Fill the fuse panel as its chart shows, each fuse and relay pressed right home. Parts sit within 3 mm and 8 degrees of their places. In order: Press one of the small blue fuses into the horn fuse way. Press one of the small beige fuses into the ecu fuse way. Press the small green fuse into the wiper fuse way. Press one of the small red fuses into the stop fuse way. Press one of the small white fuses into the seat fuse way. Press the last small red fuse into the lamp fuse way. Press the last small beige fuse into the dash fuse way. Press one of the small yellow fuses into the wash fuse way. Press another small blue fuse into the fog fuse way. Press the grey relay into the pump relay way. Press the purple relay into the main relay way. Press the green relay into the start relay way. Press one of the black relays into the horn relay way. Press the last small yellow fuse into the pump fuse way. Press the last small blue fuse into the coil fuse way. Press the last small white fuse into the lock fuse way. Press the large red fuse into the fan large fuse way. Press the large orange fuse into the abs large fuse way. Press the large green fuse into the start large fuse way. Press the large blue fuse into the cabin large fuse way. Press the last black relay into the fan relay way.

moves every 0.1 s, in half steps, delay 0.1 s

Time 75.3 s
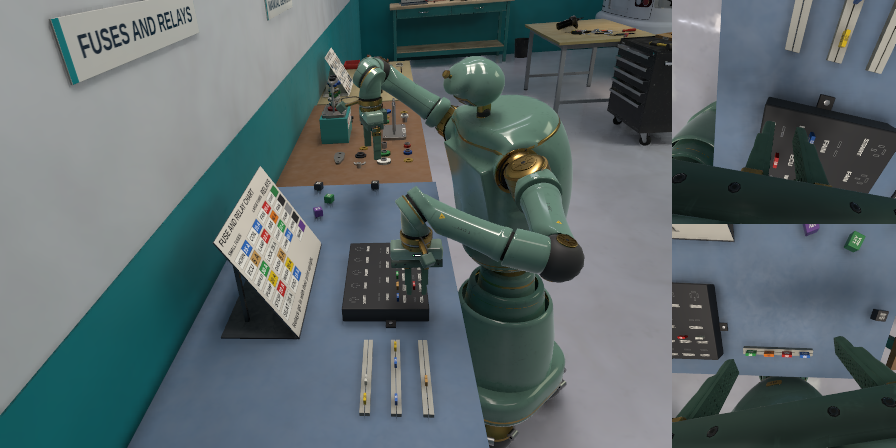C528 R514628594500600500483500599110e524583665 L530671470501600502400501510022e597633446

L498504397
L498502397
L498502397497498501500
L497504399
L496508401497500501500
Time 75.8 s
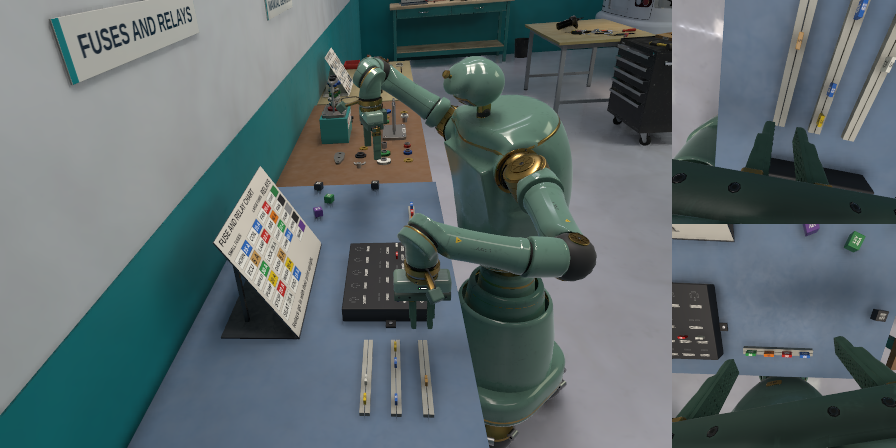C528 R514628594500600500483500599110e524583665 L529672445501600501400501509022e600632446

L497520411
L497536427
L499542457
L499538485
L499520497
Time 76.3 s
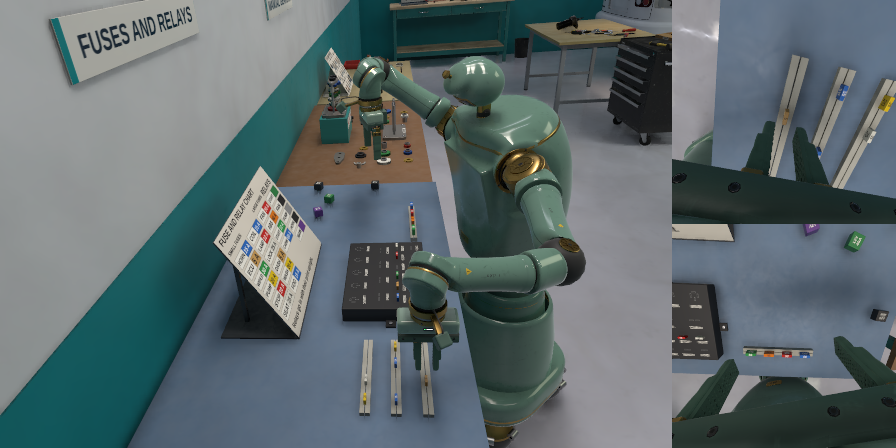C528 R514628594500600500483500599110e524583665 L528679424501600501400501509022e596636447

L500506500497500501500
hold
hold
L500512500
L500526500500500500493
